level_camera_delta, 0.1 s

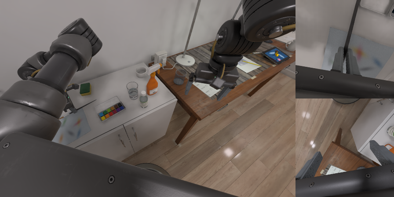R 213 332 275, 0 100 0, -97 0 24, 110. L -431 563 344, 0 100 0, 64 0 -77, 8. Base. Camera 618, 0 79 61, 100 0 0

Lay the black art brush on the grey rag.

R500500500 L489500484500499500498 B500500500
